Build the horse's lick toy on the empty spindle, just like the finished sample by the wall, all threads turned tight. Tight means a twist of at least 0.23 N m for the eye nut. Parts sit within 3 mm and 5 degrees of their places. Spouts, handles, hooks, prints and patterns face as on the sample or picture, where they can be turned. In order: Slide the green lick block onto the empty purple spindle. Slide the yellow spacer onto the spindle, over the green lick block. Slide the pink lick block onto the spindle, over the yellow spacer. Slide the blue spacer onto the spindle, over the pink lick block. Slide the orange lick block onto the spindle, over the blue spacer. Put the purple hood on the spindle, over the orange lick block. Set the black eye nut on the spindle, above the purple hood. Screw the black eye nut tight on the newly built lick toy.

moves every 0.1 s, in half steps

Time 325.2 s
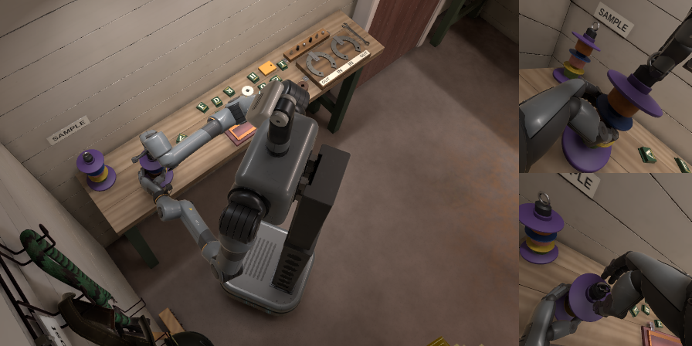C564 R410871457501600498453502588047t517515623i526578625m506578625r487540566e492844487 L407902454513533593599500486048t517486623i526422625m506421625r484412621e483861346

R492516492503492503500 Li499526494r498505500
R497510499500456500500e520494544 Li499526493r498505500
R501504502500418500500e538482582 Li499526493r498505500
R502500504500400500500 Li499526494r498505500
R501500502498396501500 Li499526494r498505500
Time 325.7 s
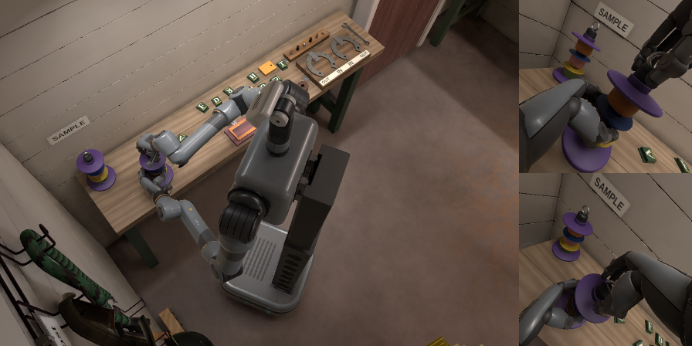C564 R409874456500600501417500556047t517515623i526578625m506578625r487540566e498840500 L407902454513533593599500486048t517486623i526422625m506421625r484412621e483861346

R498500501498394501500e541456583 Li499526494r498505500
R498498501500394500500 Li499526494r498505500
R498498501500396500500 Li499526493r498505500
R498498501498396501500 Li499526494r498505500
R497498503498398501500 Li499526494r498505500
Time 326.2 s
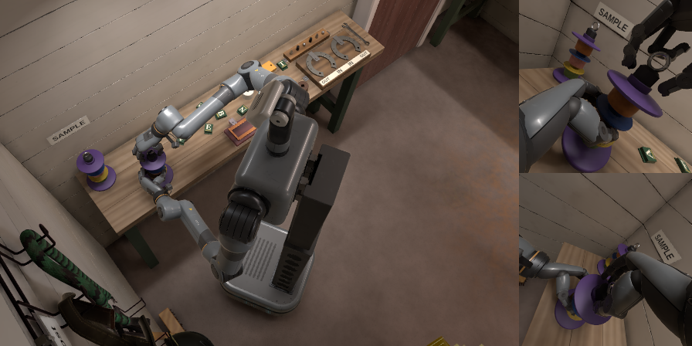C564 R409874456501600501407501463047t517515623i526578625m506578625r487540566e504826518 L407902454513533593599500486048t517486623i526422625m506421625r484412621e483861346

R497498503498402501500 Li499526494r498505500
R496498502498402501500 Li499526493r498505500
R496498502500402500500 Lt502458487i499526494r498505500
R496498500500400500500 Li499526494r498505500
R497498497497396499500 Li499526494r498505500
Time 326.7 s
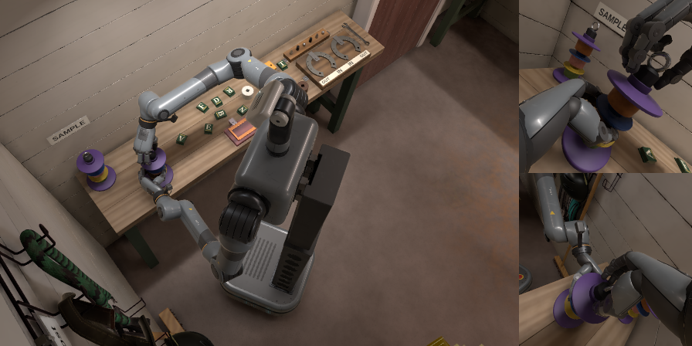C564 R409874457500600502473502404047t517515623i526578625m506578625r487540566e492814517 L407902454513533593599500486048t517486623i526422625m506421625r484412621e483861346

R497498497497394499500 Li499526494r498505500
R497498497499396498500 Li499526493r498505500
R498498496500394500500 Li499526494r498505500
R499498498500394500500 Li499526494r498505500
R500500500502396499500 Li499526494r498505500
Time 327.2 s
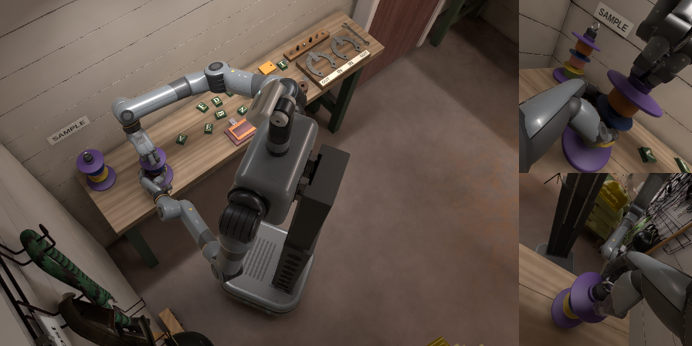C564 R409874456499600500556500417047t517515623i526578625m506578625r487540566e473811498 L407902454513533593599500486048t517486623i526422625m506421625r484412621e483861346

R500500500502394499500 Li499526494r498505500
R499500498502396499500e457464423 Li499526494r498505500
R499500498502396499500e463448437 Li499526493r498505500
R498498501502396499500e472446453 Li499526493r498505500
R498500501502400499500 Li499526494r498505500
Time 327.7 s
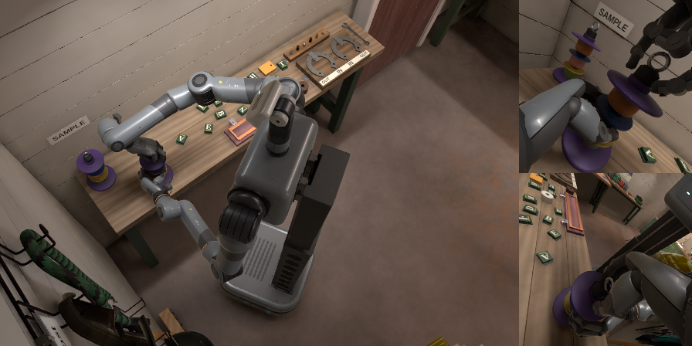C564 R409874456500600500600500499047t517515623i526578625m506578625r487540566e462801480 L407902454513533593599500486048t517486623i526422625m506421625r484412621e483861346

R500500500502430499500 Li499526494r498505500
Re497490499 Li499526494r498505500
R499500503500496500500 Li499526493r498505500
Rt500502500i500498500m500498500 Li499526493r498505500
Rt500505500i499495500m500495500 Li499526494r498505500
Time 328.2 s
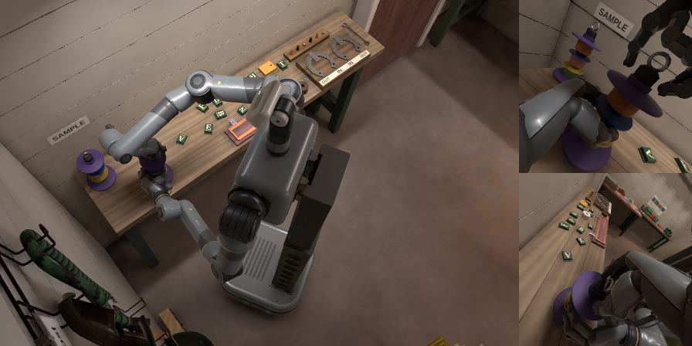C564 R409873456500600500592500539046t517515623i526578625m506578625r487540566e462798479 L407902454513533593599500486048t517486623i526422625m506421625r484412621e483861346

Ri499495500m500495500 Li499525494r498505500
R497502499t500504500i499494500m500495500 Li499525494r498505500
Rt500504500i499494500m500495500 Li499526494r498505500
Rt500504500i499494500m500495500 Li499526494r498505500
Rt500504500i500499499m500495500 Li499526494r498505500
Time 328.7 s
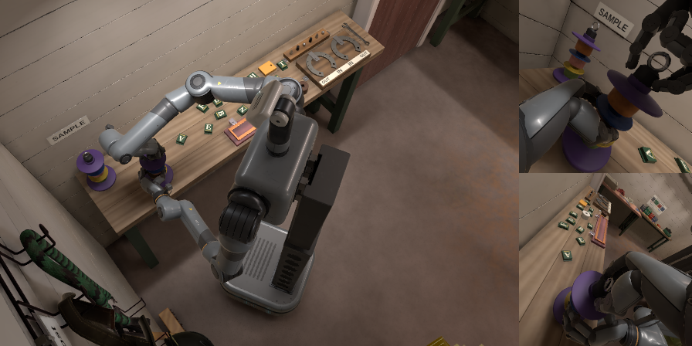C564 R409873456500600500592500538032t517522624i526571625m506570625r487540566e462798479 L407902454513533593599500486048t517486623i526422625m506421625r484412621e483861346

Rt500504500i500500499m500495500 Li499526493r498505500
Rt500504500m500495500 Li499526493r498505500
Rt500504500m500495500 Li499526494r498505500
Rt500502500m500498499 Li499525494r498505500
Rt501512497i499493499m500494497r500500499 Li499526494r498505500
Rt502520494i499489498m500490496r500500497 Li499526494r497505500
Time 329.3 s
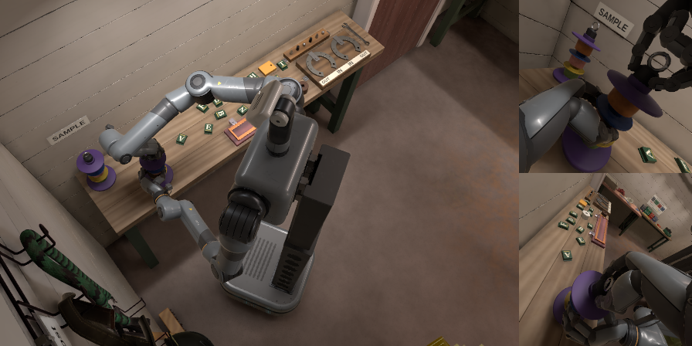C564 R409874456500600500592500538025t517527623i526571625m506565624r487540566e462798479 L407902454513533593599500486048t517486623i526422625m506421625r484412621e483861346

Rt502519494 Li499526494r497505500
Rt502519494i499488497m500490496r500500497 Li499526493r497505500
Rt502519494r500500497 Li499526493r497505500
R499500503t503520494i499487497r500500497 Li499526493r497505500
Rm500490496r500500497 Li499526494r497505500
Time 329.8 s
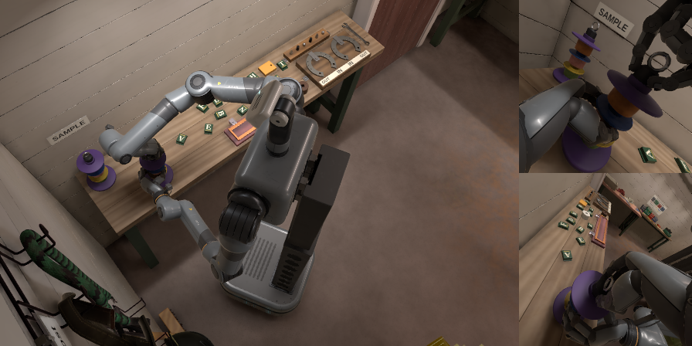C564 R409874456500600500592500538023t516528623i526571624m506563624r487540561e462798479 L407902454513533593599500486048t517486623i526422625m506421625r484412621e483861346

Rt503521493r500500497 Li499525494r497505500
R499500503500502500500t503524492i499486497m500489496 Li499525494r497505500
R497500503500532500500t505532487i499482495m500485494r500501498 Li499526494r497505500
R494500502500572500500t505534486i498481494m500484493 Li499526494r497505500
R494500502500594500500t506538483i498479493m500483492r500501499 Li499526493r497505500
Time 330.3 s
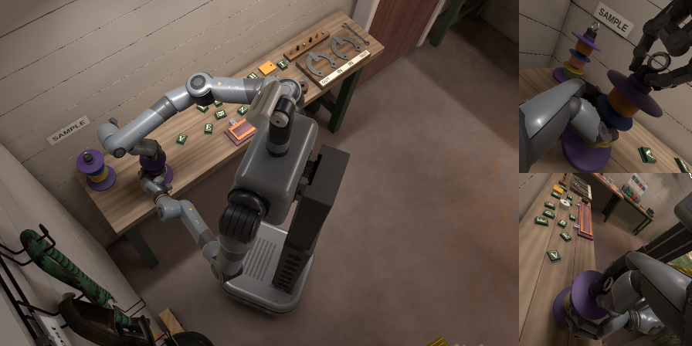C564 R409874456500600501600500505021t516529623i526570625m506562624r487541558e462800479 L407902454513533593599500486048t517486623i526422625m506421625r484412621e483861346

R495500504497600499500t506538482i498478493m500483491r500501499e510504535 Li499526493r497505500
R495498504497600499500t506540481i498476492m500482491r500501499 Li499526494r497505500
R495498504500600500500r500501499 Li499525494r497505500
R496498506500600500500e539500588 Li499525494r497505500
R498498505498600501500 Li499525494r497505500
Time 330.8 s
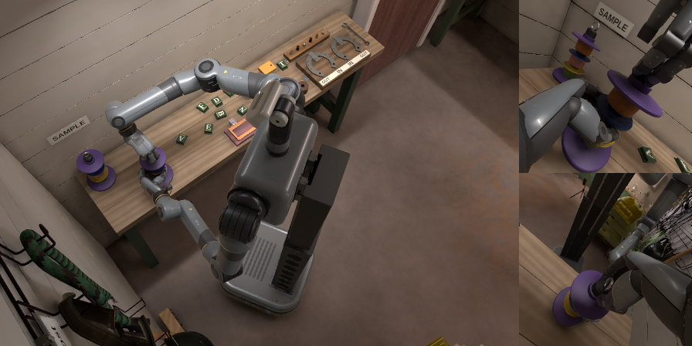C564 R408874457500600501565501424020t515529623i526570625m506562624r486542556e468801494 L407902454513533593599500486048t517486623i526422625m506421625r484412621e483861346

R498498505498598501500e556492594 Li499525494r497505500
R500496504497596499500 Li499525494r497505500
R501496502497566499500 Li499525494r497505500
R500496500498528501500 Li499525494r497505500
Rt509539481r500501500 Li499525494r497505500
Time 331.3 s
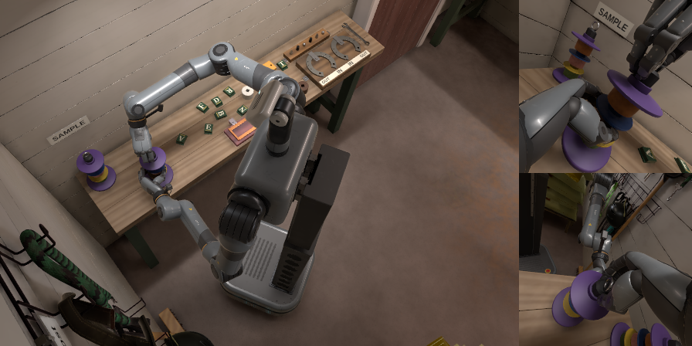C564 R408874457500600500514500401020t514530623i526570625m506561624r486542556e479800511 L407902454513533593599500486048t517486623i526422625m506421625r484412621e483861346

Li499525494r497505500
R499496498500502500500 Li499525494r497505500
R500496500499534498500 Li499525494r497505500
R501496502499572498500e541470546 Li499525494r497505500
R503496501500584500500 Li499525494r497505500
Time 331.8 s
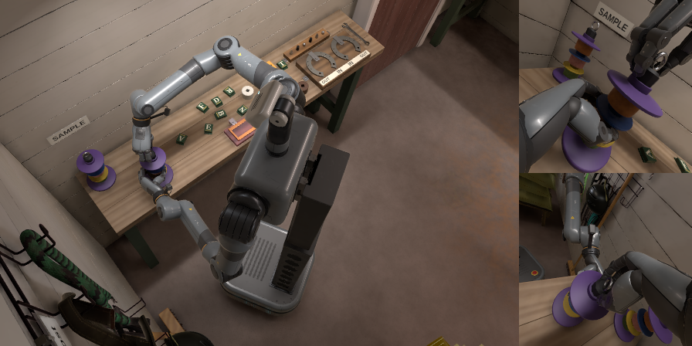C564 R408874458500600501481501402020t515529623i526570625m506560624r486543556e483797516 L407902454513533593599500486048t517486623i526422625m506421625r484412621e483861346

R503496501500578500500e531446533 Li499525494r497505500
R502496499498572501500 Li499525494r497505500
R502496499498566501500 Li499525494r497505500
R507496495497562499500t510538481i498476491m500488494e530506520 Li499525494r497505500
R506496493497558499500e540556523 Li499525494r497505500
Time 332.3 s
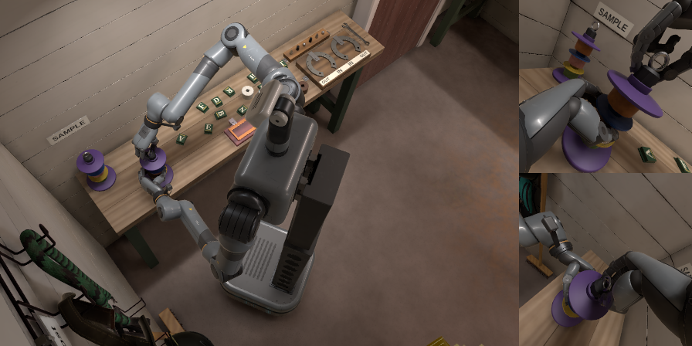C564 R408874459500600501427501432016t513531622i525569624m506558623r486543556e491789523 L407902454513533593599500486048t517486623i526422625m506421625r484412621e483861346

R506498493497568499500e548598517 Li499525494r497505500
R507496495500586500500e543608504 Lt503458487i499525494r497505500
R506496493500598500500e523594488 Li499525494r497505500
R502496490498598501500t513535482i498474491m500496499e497574473 Li499525494r497505500
R500494489499574503500e487546475 Li499525494r497505500
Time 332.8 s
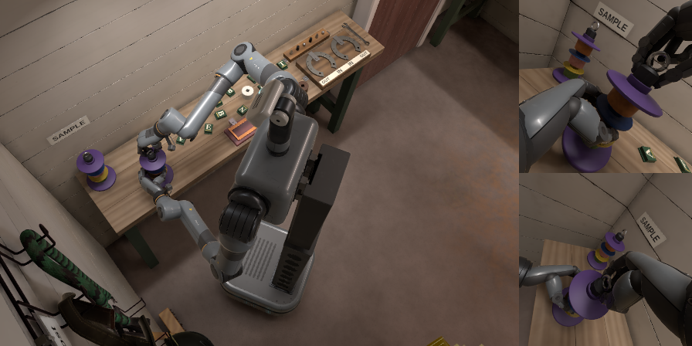C564 R410874459501600500400501504010t512534621i526570624m506551620r486543556e498812522 L407902454514533593599500486048t517486623i526422625m506421625r484412621e483861345

R498494490501536502500t515534482m500499500 Li499525494r497505500
Li499525494r497505500
Li499525494r497505500
Li499525494r497505500
Rt512525490i498480494m500499500 Li499525494r497505500
Rt504508498i499494499 L499512498i499525494r497505500
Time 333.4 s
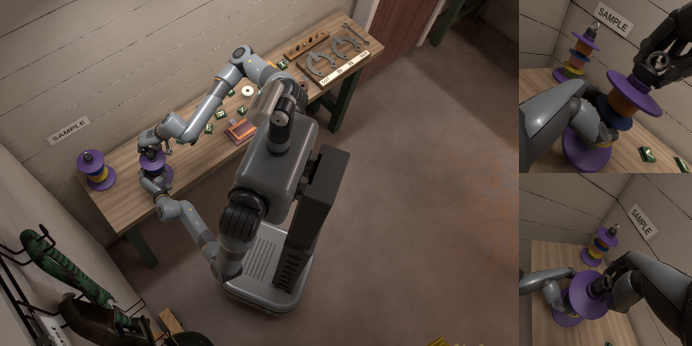C564 R410874459500600501401500512010t512535621i526570624m506551620r486543556e497814521 L407902454514533593599500485048t517486623i526422625m506421625r484412621e483861345

Rt500499500i500501500m500501500 Li499525494r497505500
Rt500499500m500502500 Li499525494r497505500
Rt501499499i500502500m500503500 Li499525494r497505500
Rt501499500i500502500m500503500 Li499525494r497505500
Rt503493500i501506500m500511501r500499502 Li499525494r497505500
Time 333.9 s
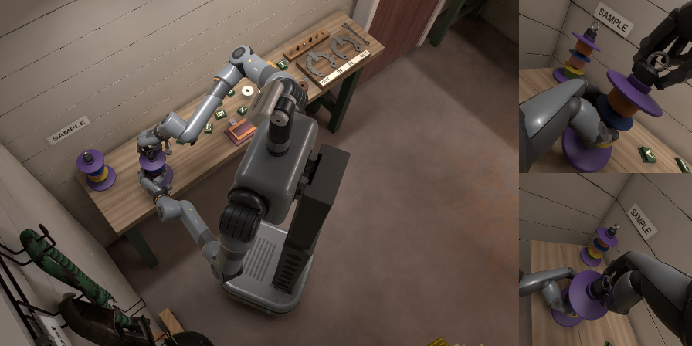C564 R410874459500600501401500513016t510531621i526573625m506553621r486543556e497814521 L407902454513533593599500486048t517486623i526422625m506421625r484412621e483861345

Rt505486501i501511500m500522503r500498506 Li499525494r497505500
Rt507485501i501508500m500525503r500497506 Li499525494r497505500
Rt505491501i500503500m500522502r500498507 Li499525494r497505500
Rt502498501i500498500m500506501 Li499525494r497505500
R499502503i500496500m500497501r500500503 L499512498i499525494r497505500
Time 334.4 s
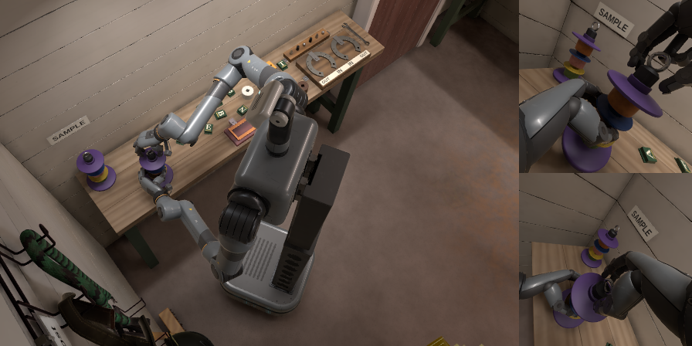C564 R409873458500600500401500512049t517516623i527581625m506582624r487540565e497814520 L407902454513533593599500486048t517486623i526422625m506421625r484412621e483861346

R498502501t500502501i500495500m500494501r500500502 Li499525494r497505500
Ri500495500m500496500 Li499525494r497505500
R497500497t500501500 Li499525494r497505500
Li499525494r497505500
R496500500500492500500 Li499525494r497505500
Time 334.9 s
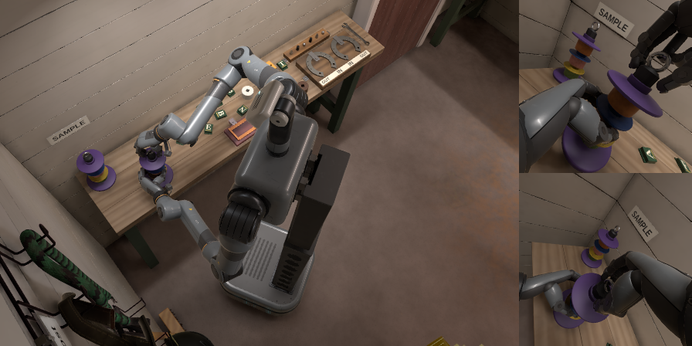C564 R409873458500600500401500512041t517518624i526575625m506575624r487540567e496814520 L407902454513533593599501486048t517486623i526422625m506421625r484412621e483861346

R496502502500460500500 Li499525494r497505500
R498502501500428500500 Li499525494r497505500
R501500502500414500500e505440524 Li499525494r497505500
R501500502500414500500 Li499525494r497505500
R496500502498420501500 Li499525494r497505500
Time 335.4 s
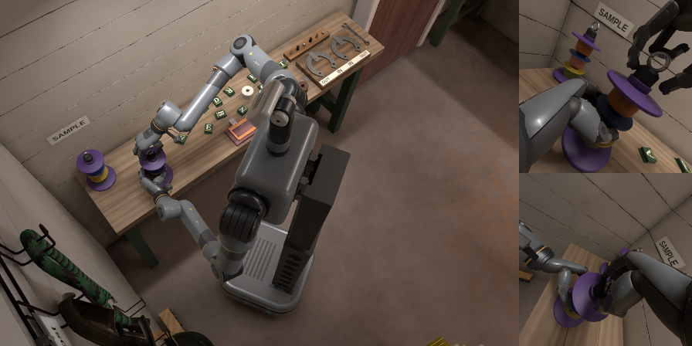C564 R409874458500600501411501454040t517518624i526575625m506575624r487540567e497803525 L407902454513533593599501486048t517486623i526422625m506421625r484412621e483861346

R496502500497428499500 Li499525494r497505500
R495500504500432500500 Li499525494r497505500
R496500502500432500500 Li499525494r497505500
R497498499500436500500e480528482 Li499525494r497505500
R499500498500456500500 Li499525494r497505500
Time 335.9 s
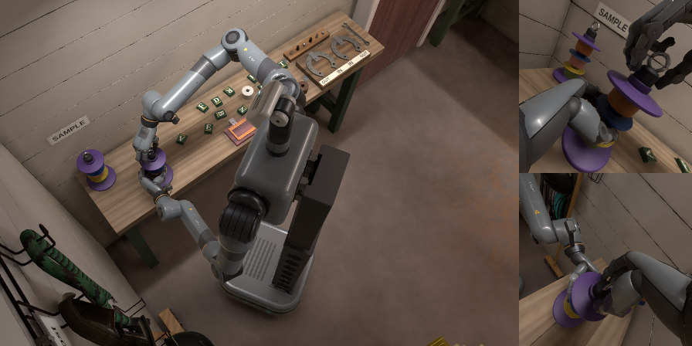C564 R409874458500600501451500413040t517518624i526575625m506575624r487540567e490796522 L407902454513533593599501486048t517486623i526422625m506421625r484412621e483861346

R500502500 Li499525494r497505500
Li499525494r497505500
Rt500502500i500498500m500498500 Li499525494r497505500
Rt500504500i500495500m500495500 Li499525494r497505500
Rt500504500 Li499525494r497505500
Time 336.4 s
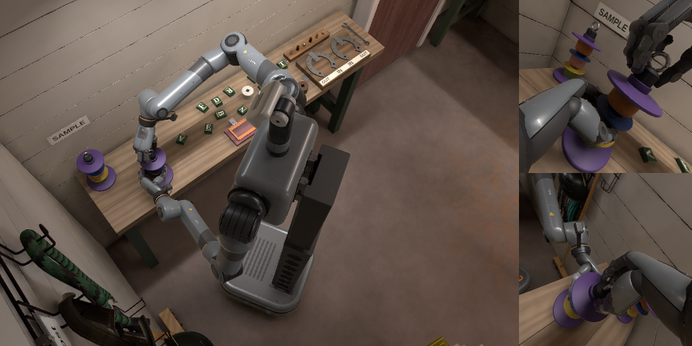C564 R409873457500600501463500407035t517521624i526572625m506572624r487540567e489798521 L407902454513533593599501486048t517486623i526422625m506421625r484412621e483861346

Rt500504500i500495500m500495500 Li499525494r497505500
Rt500504500i500495500m500495500 Li499525494r497505500
Rt500504500i499495500m500495500 Lt502458487i499525494r497505500
Rt500499500i500500499m500495500 Li499525494r497505500
Rt500504499i500497499m500499499 Li499525494r497505500
R499502503t501515497i499491498m500494498r500500498 Li499525494r497505500
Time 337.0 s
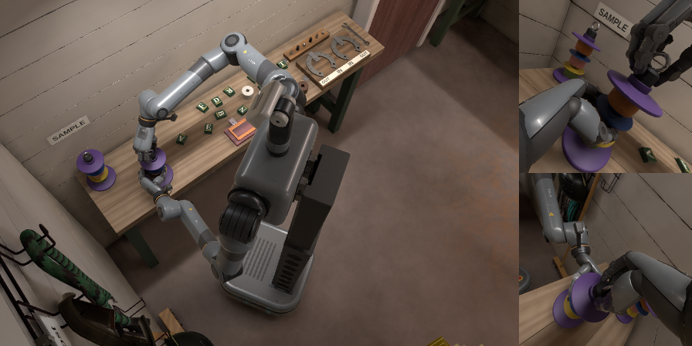C564 R409873457500600501463500407028t517524624i525569624m506567624r487540567e489798521 L407902454513533593599501486048t517486623i526422625m506421625r484412621e483861346

Rt502522494i499488497m500492496r500500497 Li499525494r497505500
Li499525494r497505500
Ri499488497m500490496r500500497 Li499525494r497505500
Rm500490497r500500497 Li499525494r497505500
Rt502520494r500500497 Li499525494r497505500
Rt502521494i499487497r500500497 Li499525493r496505500
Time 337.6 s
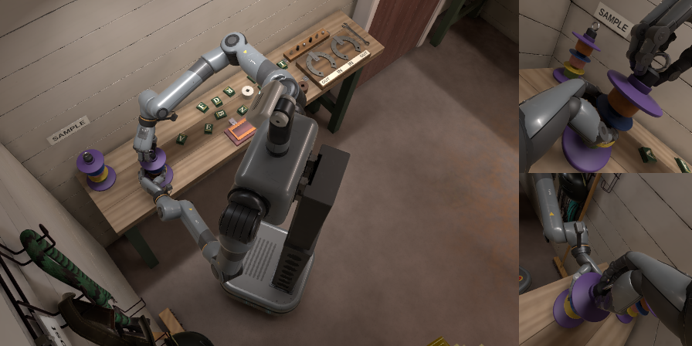C564 R409874457500600500463500407025t517526623i525568625m506567624r487540562e489798521 L407902454513533593599501486048t517486623i526422625m506421625r484412621e483861346

R499500503500504500500t502524492i499486496m500488495r500500497 Li499525493r496505500
R497502503500526500500t503531488i499482494m500485493 Li499525494r496505500
R497502503499554498500t504534486i498480493m500483492r500501498 Li499525494r496505500
R499500503499570498500t506539482i498478492m500480491e534510520 Li499525494r496505500
R499500503500576500500r500501499e546558516 Li499525494r496505500
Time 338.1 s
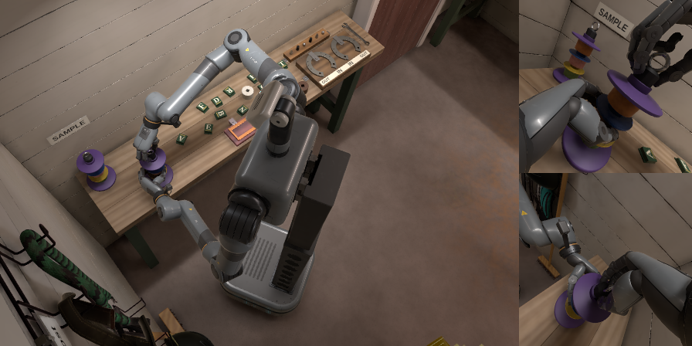C564 R409874457501600500436501423024t511527623i525566624m506567624r487541558e493797524 L407902454513533593599501486048t517486623i526422625m506421625r484412621e483861346

R498500505500582500500t512539483r500501499 Li499525494r496505500
R496500506500586500500r500501499 Li499525494r496505500
R496500506501590502500t515538483r500501499 Li499525494r496505500
R497498508501564502500 Li499525494r496505500
R497498508501528502500t517539482 Li499525494r496505500
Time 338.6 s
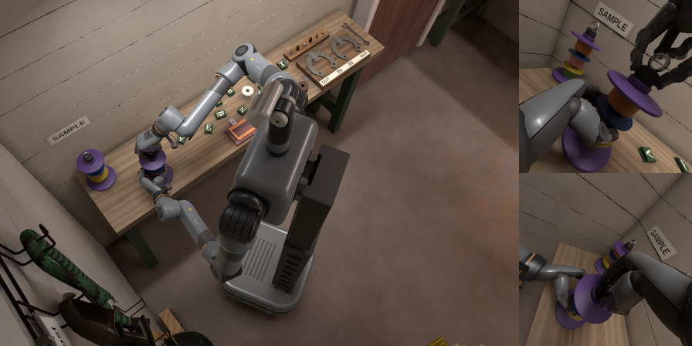C564 R409874457500600500402500482022t509528622i525566624m506566624r486542557e500814522 L407902454514533593599500485048t517486623i526422625m506421625r484412621e483861346

Li499525494r496505500
Li499525494r496505500
Rt512532488i498482494m500486494 Li499525494r496505500
Rt505513497i499493498m500495498 Li499525494r496505500
Rt500499500i500501500m500501500 Li499525494r496505500
R499500498t500499500 Li499525494r496505500
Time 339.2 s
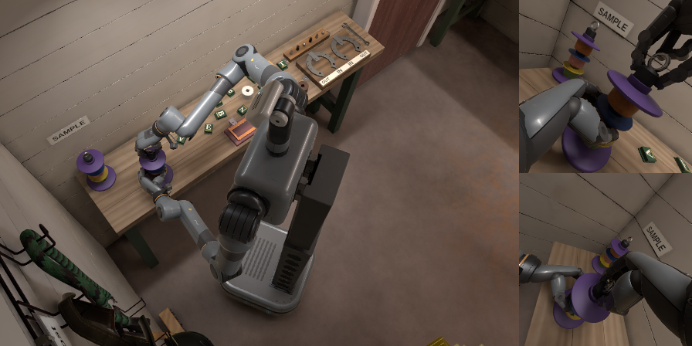C564 R409874458500600500401500484023t512527623i525567625m506564624r486542557e500814522 L407902454514533593599500485048t517486623i526422625m506421625r484412621e483861346

R499500498t500498500i500501500m500502500 Li499525494r496505500
Rt500498500i500502500m500502500 Li499525494r496505500
Rt501495500i500505500m500505500r500500501 Li499525494r496505500
Rt503490500i501510500m500512500r500499505 Li499525494r496505500
Rt504492500i501507500m500509500 Li499525494r496505500
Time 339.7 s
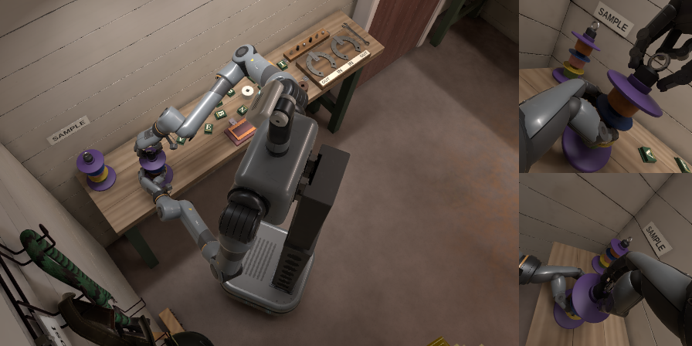C564 R409873457500600500401500485036t512520623i526574625m506571624r487542558e500814522 L407902454513533593599500486048t517486623i526422625m506421625r484412621e483861346

Ri500503500r500499505 Li499525494r496505500
Rt503499501r500499505 Li499525494r496505500
Rr500499505 Li499525494r496505500
Rm500500501 Li499525494r496505500
L500510496i499525494r496505500
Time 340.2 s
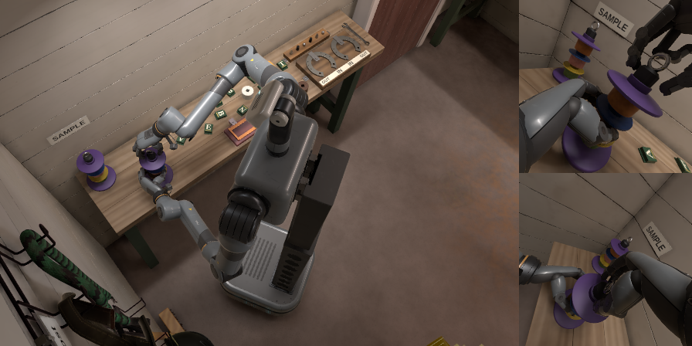C564 R409873457500600500401500485045t517516624i526577625m506577624r487540566e500814522 L407902454513533593599500486048t517486623i526422625m506421625r484412621e483861346

Rt500501500 L500508496t501466491i499521496m500512497r499504500
L501506497t500486498i500508499m500505499r499502500
L501502497t500501500i500499500m500499500r500499500
Lt500501500i500499500m500499500r500499500
Lt500501500i500499500m500499500r500498500
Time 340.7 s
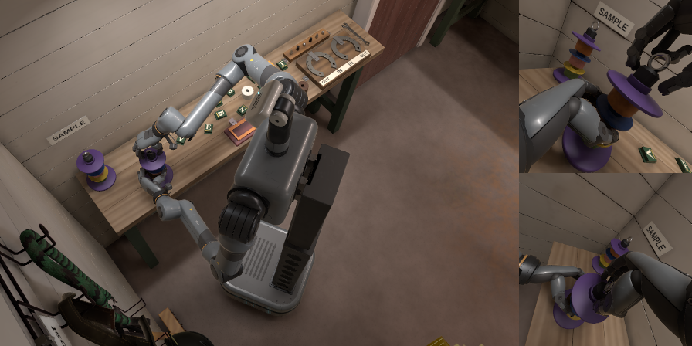C564 R409874457500600500401500485044t517516624i526577625m506577625r487540566e500814522 L407902454513534593599500486052t517488623i527420625m506420625r484411621e483861345

L501500497t500501500i500498500m500498500r500498500
Lt500505500i500496500m500495500r500495500
R501498502 Lt500508500i501491500m500491500r499492500
Lt500505500i501493500m500494500r499494500
R500500500 Lt500502500i500498500m500498500r500499500
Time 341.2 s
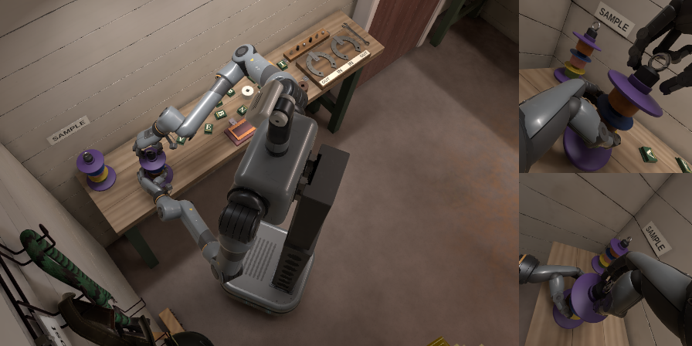C564 R409873458500600500401500485044t517516624i526577625m506577625r487540566e500814522 L407902453513534593599500486067t517495624i527411625m506412625r483403621e484861345

Lt500499500r500503500
Lr500504500
Lr500504500
R502500499 Lr500504500
R504500498 Lr500504500
Lr500505500
hold
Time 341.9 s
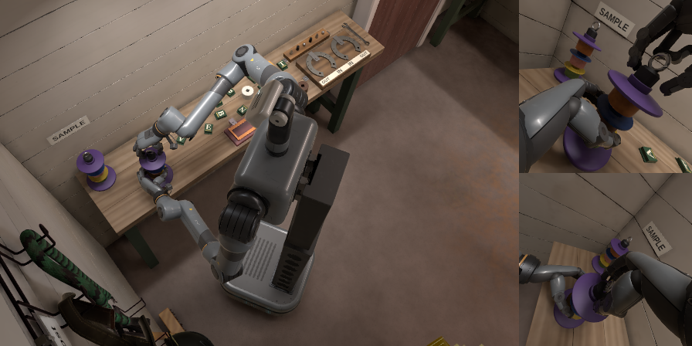C564 R409873458500600500401500485044t517516624i526577625m506577625r487540566e500814522 L407902453513534593599500486065t517494623i527413625m506412625r484411621e484861345

hold
R500480500 L498500496t500505500i501495500m500495500r500495500
R500460500 L499500492t500510500i501490500m500490500r499490500
R502446499 L500500489r499489500
R504444498 L499500487r499494500
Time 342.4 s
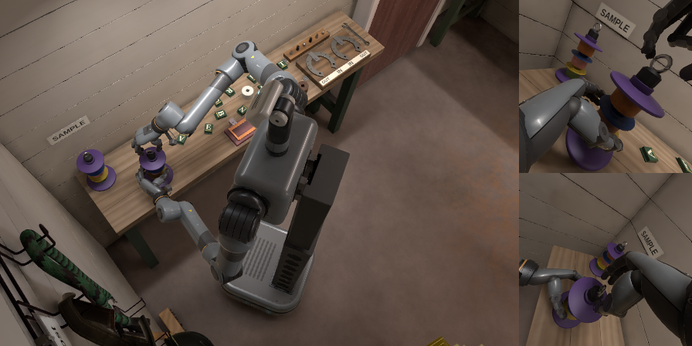C564 R409865457500600500401500485044t517516624i526577625m506577625r487540566e500811524 L407902452513534593599500486083t517503624i528403625m506403625r483402621e484861344

R508440499 L499500487r500499500
R519440499 L498500486t500501500
R539434501 L496498474
R555430501 L494494455
R551440503 L493492436
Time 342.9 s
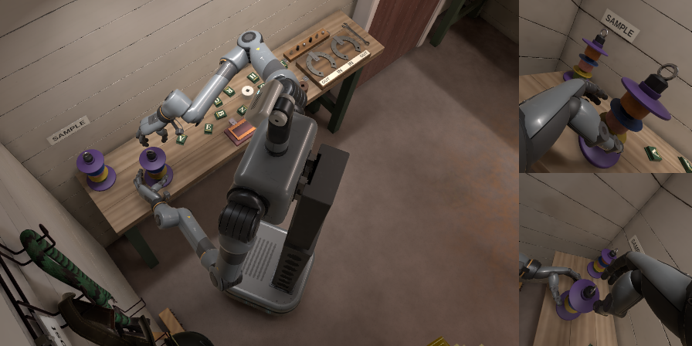C564 R418848458499600500401500485044t517516624i526577625m506577625r487540566e504803528 L406901444513534593599500486086t517505623i528403625m506402625r483402621e483859339

R537458500 L491490426
R519478499 L490494433
R504494498 L492496454
L495498476
hold
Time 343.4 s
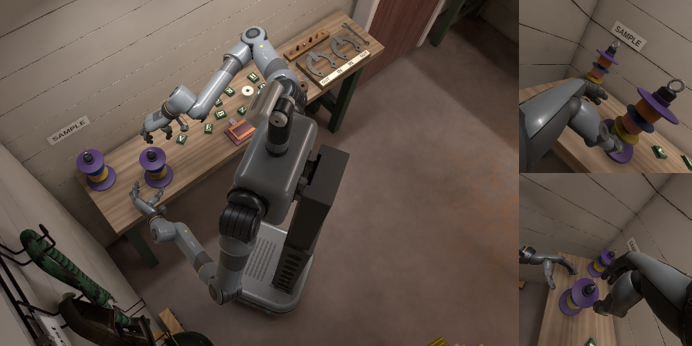C564 R422843457500600500401500485044t517516624i526577625m506577625r487540566e507800530 L404900431513534593599500486086t517505623i528403625m506402625r483402621e483855327

hold
R503500501
hold
hold
hold
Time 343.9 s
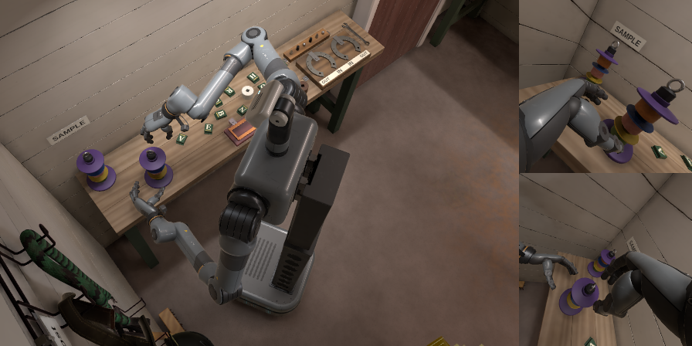C564 R422843458500600500401500485044t517516624i526577625m506577625r487540566e507800530 L404900431513534593599500486086t517505623i528403625m506402625r483402621e483855327

hold
hold
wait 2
R499500498
hold
hold
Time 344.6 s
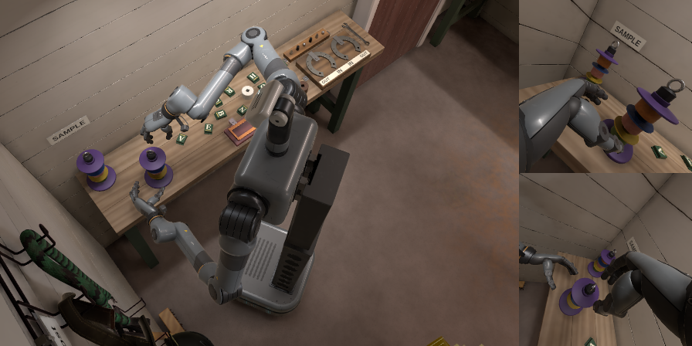C564 R422844458500600500401500485044t517516624i526577625m506577625r487540566e507800530 L404900431513534593599500486086t517505623i528403625m506402625r483402621e483855327

hold
hold
hold
hold
hold
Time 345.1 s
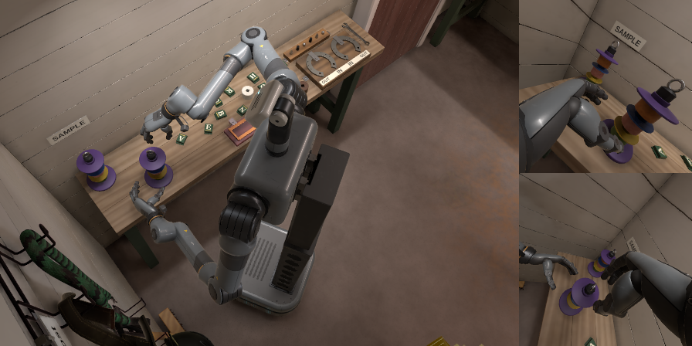C564 R422844458500600500401500485044t517516624i526577625m506577625r487540566e507800530 L404900431513534593599500486086t517505623i528403625m506402625r483402621e483855327

done
